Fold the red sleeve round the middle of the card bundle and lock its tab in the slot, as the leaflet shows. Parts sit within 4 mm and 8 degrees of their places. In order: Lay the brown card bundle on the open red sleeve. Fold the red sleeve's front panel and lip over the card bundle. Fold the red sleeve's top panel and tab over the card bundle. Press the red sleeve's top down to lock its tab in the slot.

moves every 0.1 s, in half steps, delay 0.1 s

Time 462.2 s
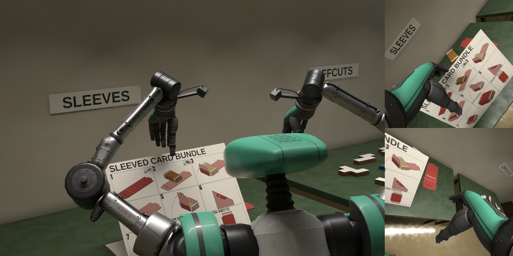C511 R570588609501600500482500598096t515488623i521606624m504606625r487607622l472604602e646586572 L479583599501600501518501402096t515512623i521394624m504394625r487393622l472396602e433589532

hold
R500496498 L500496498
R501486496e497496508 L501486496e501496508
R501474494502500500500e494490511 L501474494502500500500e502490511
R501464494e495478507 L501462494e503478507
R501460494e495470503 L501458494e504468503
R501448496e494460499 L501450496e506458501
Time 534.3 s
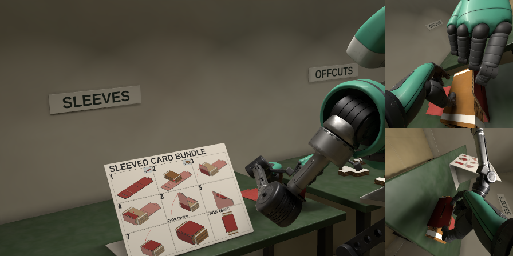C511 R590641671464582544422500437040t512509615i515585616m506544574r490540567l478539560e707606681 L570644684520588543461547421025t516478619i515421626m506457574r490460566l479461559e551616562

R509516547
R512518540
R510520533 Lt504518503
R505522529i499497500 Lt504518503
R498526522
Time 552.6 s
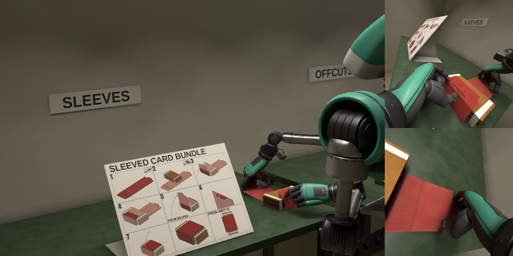C511 R556659717511597521403515479027t523519606i516578608m506543574r490540566l479539560e651605687 L581648666452549573588529539024t515480624i515427625m506456574r490460566l479461559e592640565

R502528497494504528500t495507499i501491497m500500497r500500497l500500497e550530498
R501526498495502519500t496510499i502488496e536520500 Lt509495500
Rm500500497r500500497e517512498
Rm500500497r500500497l501501498 Li497511498
Rt499503500i501493497m500500497l501501498
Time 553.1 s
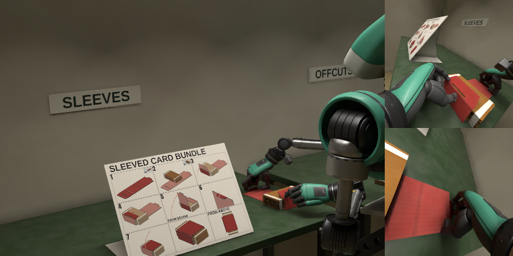C511 R556660716494598518401498483020t517525605i516576608m506543571r490540563l479539557e660610687 L581648666452549573587529539023t516480625i515426625m506456574r490460566l479461559e592640565

Rt500499501i501496499m500500497r500500497l501501498
Rt500496502m500500497r500500497l500500498 L494516505495500496500
Rt500495503i501498500m500500497l500500498 L497502500493504502500t508495499
R503520500498500499500i500498500m500501498r500501499 L497494500492508507500t507495499
Rt499495503i500499500m500501500 L496490502494512511500t502497499i498509498
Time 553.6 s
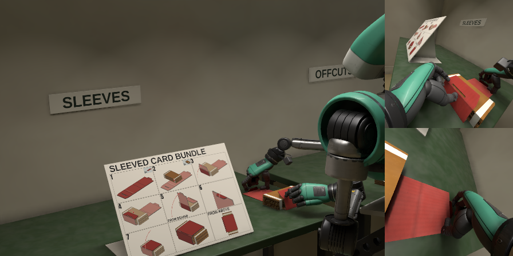C511 R555661716494598517402497483019t517525603i516574607m506543566r490540559l479540554e660610687 L581648666452550572588531536020t520478625i514429625m506457574r490460566l479461559e591640564

Rm500500503r499501502l500500501 L496496502498510506500t497501500i498500500
Ri500499500m500500504l500500502 L496510502502508494500t495502500i499493501
Ri500500499m500500504r500500503l500499503 L496522502505504484500t494503500i500492501e492498491
Rt499495502m500500503r500500503 L496530502505502484500t494503501i500493501
Rl501499502 L498528503501500488500i500494501
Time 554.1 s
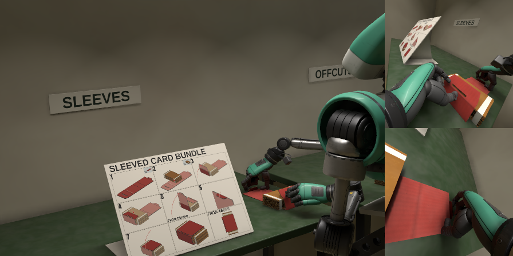C511 R555660716495598517401497484019t517525604i516575608m506544569r490541561l478540555e659610687 L581648666458550576590531529018t518477624i515432625m506456574r490460566l479461559e588640561

Ri500499500m500500502r500500502 L495526504i498494501
Ri500499500l500500502
Li496495501
Rm500500501r500500501 L492522504i495495501
hold
Li494495501
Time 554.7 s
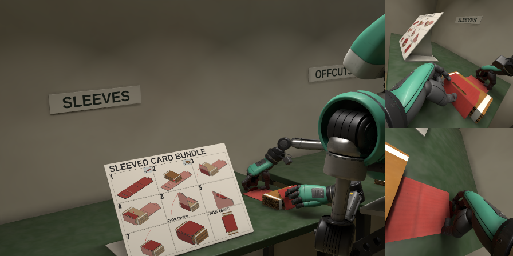C511 R555660716494598517401497484019t517526604i516576608m506544572r490541564l478539558e659610687 L582648666460549577591528530022t515479625i518428625m506456574r490460566l479461559e588640561

hold
Li493496500
Li494496500
hold
Li493496500
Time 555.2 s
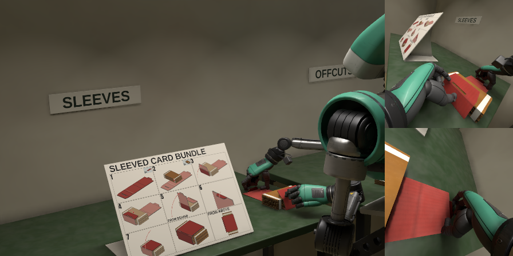C511 R555660716494598517401497484019t517526604i516576608m506544572r490541565l478539558e659610687 L582648666460549577591528530023t515479625i517427626m506456574r490460566l479461559e588640561

Li493496499
L492516501496498499500
L494500498491496511500i493496499
L492488497488500521500
L490484500492514524500
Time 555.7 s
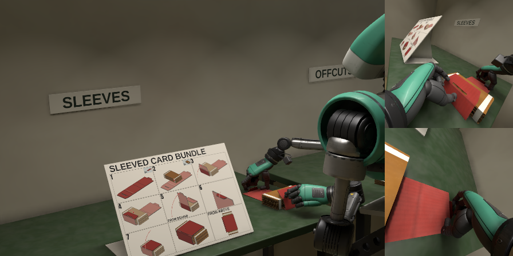C511 R555660716494598517401497484020t517525604i516575608m506544572r490541565l478539558e659610687 L582648665456549575589535530024t515479625i514424625m506456574r490460566l479461559e588640562

L490490503495522516500i496500500
L491498505500522500500t500500499i499503500
L491504505502516484500i501504500
L494512505503512477500i501505500
L496520505503510477500i501505499
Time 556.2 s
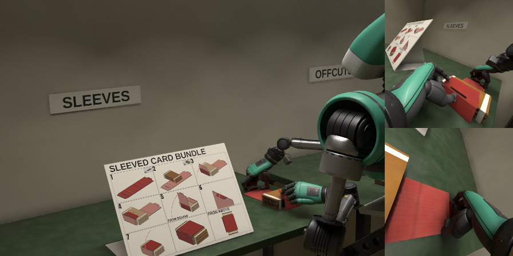C511 R555660716495598517401497484020t517524604i516575608m506544572r490541565l478539558e659610687 L580646666466549580591538515025t515480624i514424626m506457574r490460566l479461559e580638557

L495526504502506481500
L496528505501502486500i500505499
L498526506
hold
Li498506500
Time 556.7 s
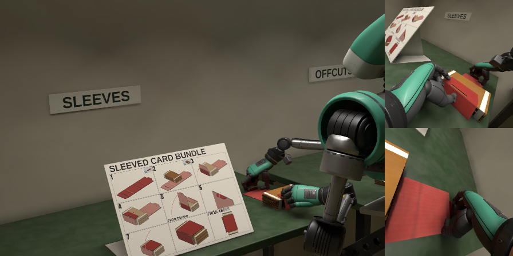C511 R555660716494598517401497484020t517525604i516576608m506544572r490541565l478539558e659610687 L580648666474549583595528514025t515480624i517424625m506456574r490460566l479461559e579638554

Li498507500
hold
Li497508499
hold
Li497509499
R504520501500500497500 Li496509499
R504516501500508490500 Li496510499
R505512504498516483500
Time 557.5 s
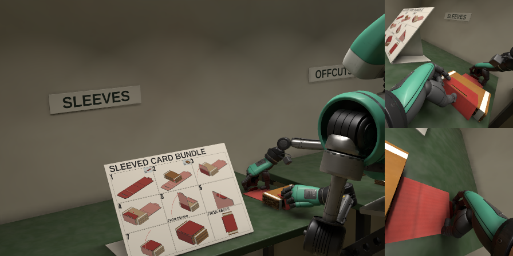C511 R555660716496598517401499485020t517525604i516576608m506544573r490541565l478539558e659610687 L580648666473549583595528514024t515480624i517425626m506456574r490460566l479461559e579638554

R505506504497522480500 Li496510498
R505502504499524482500 Li496510498
R502504501497530490500t500500501i500499501m500500502r500500502l501500501
R497504498496536499500t500498500 Li496510498
R495504496495538504500
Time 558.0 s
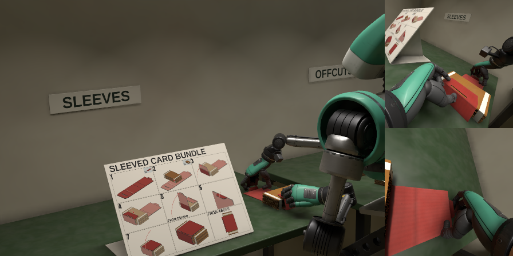C511 R556660716511598514401510506024t516520606i516575607m506544573r490541565l479539559e655608687 L579648666473549583595529514023t515480624i516426626m506456574r490460566l479461559e579638554

R494504495496538505500t500499500
R494504495496538505500
R494504495496538505500i500501501
R492502497495540506500
R492502497495540506500
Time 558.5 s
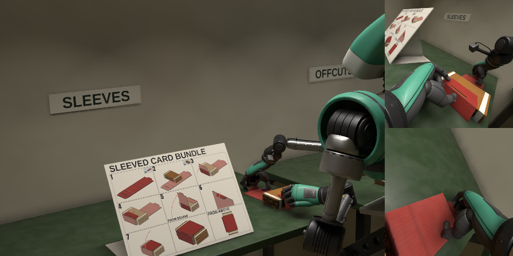C511 R555660714510599507408506539025t516519606i516575608m506544574r490541566l479539559e656611685 L579648667473549583595529513024t515480624i515426626m506456574r490460566l479461559e579638554

R494502495495538504500
R494502495495538504500 Li497510497
R492502497496538505500
R494502495496538505500i500500499
R494502495496538505500 Li497511498
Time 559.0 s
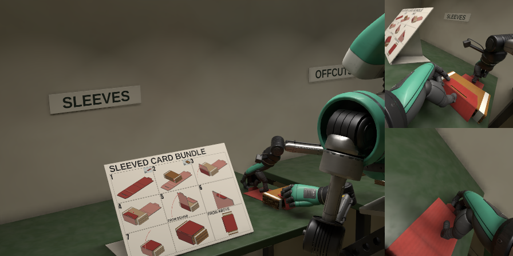C511 R554660712506600501426504567025t516519607i516575608m506544574r490541566l479539559e653614681 L579648667474549583595529513024t515480624i515426625m506456574r490460566l479461559e579638554

R494502495499534507500e492506491 Lt501499501
R498504496512520514500 Le498500503
R504506495522506517500 Li497512498
R510506490521500516500
R512508484513500510500t501498501 Li497512498
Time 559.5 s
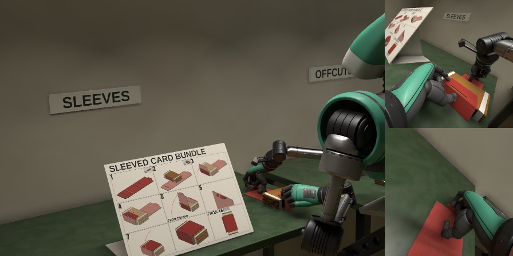C511 R553659711495600508440490580025t516520606i516576608m506544574r490541566l479539559e655617679 L579648667474549583595528513023t515479625i515426625m506456574r490460566l479461559e578638555

R513510483i500498500
R512512484500498497500i500497500 Li497513498
R510514487495498494500t500495501
R509514489489500491500i500495499
R506516492484500488500t500495501i501493499
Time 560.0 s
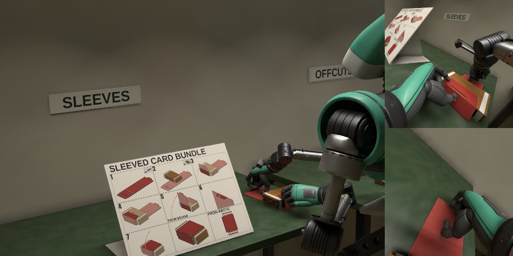C511 R556659708493599510441488579026t516520606i516579608m506544574r490541566l479539559e659619678 L579648667474549583595529513023t514480625i515427626m506457574r490460566l479461559e578638555

R505518496483500487500t501495501 Lt502499500i498513498
R504518498484498488500i501491498
hold
R500512500506498502500t500498500
R496506505519500512500 Lt502499499
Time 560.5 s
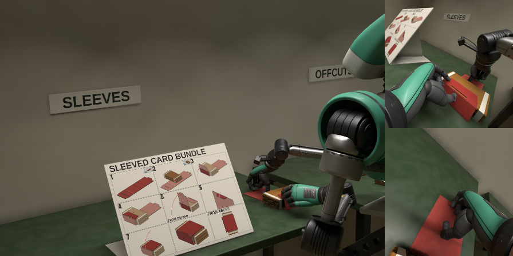C511 R556660707500600500440500580025t517518607i517572606m506544574r490541566l479539559e656618678 L579648666474548583595529513023t515480625i515427626m506457574r490460566l479461559e578638555

R494504511517500511500i500500501 Li498513497
R488506519t501500500i500501502
R484508528495500496500i499502502
R482508529487498490500t500503499i500500502
R484510528486498489500t500505500i500500501
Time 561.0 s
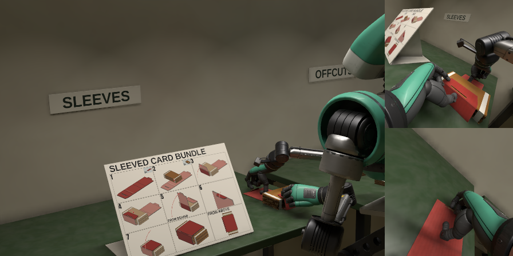C511 R554659710495600507441492580026t517516607i517571608m506544574r490541566l479539559e657618678 L579648667474548583595529513023t516480624i515427626m506457574r490460566l479461559e578638555

R489510524489500491500i500499500
R492512517494500495500t500505500i500501500
R495514509t500504500 Lt500499501
hold
Rt501505501 Lt500499501
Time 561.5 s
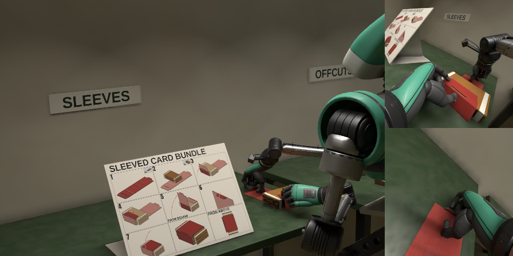C511 R552660713501600500440500580021t516521606i517571608m506544574r490541566l479539559e651615679 L579648667474548583595529513023t516480624i515427626m506457574r490460566l479461559e578638555

Lt500499500
Li499513497
Rt501505499i501494498m500500499r500500499 L500526503
Rt501513497i502486495m500500497r500500497l500500498
Rt502520493i503481490l500500497 Lt499499500
Rt502516495i502486494m500500497r500500497
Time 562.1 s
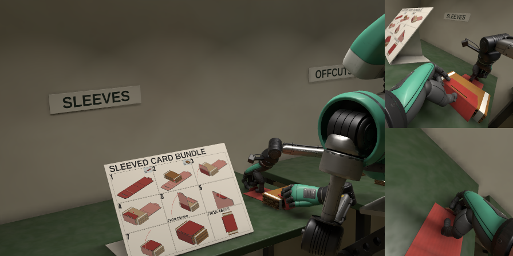C511 R552660713501600500440500580013t517526605i518565606m506544573r490541565l479539559e650615679 L579648666474549583595528513023t516479624i515427625m506456574r490460566l479461559e578638555

R498506506t501507499i501494499m500500497r500500497l501500497 Li498513497
R496504505500502500500t500498502i500499502m500500497r500500497 Lt498499500
Rt500497503i500500503m500500497r500500497l501501498
Rm500500497r500500497l500500498
Rt500492503i499507502m500500497l500500498
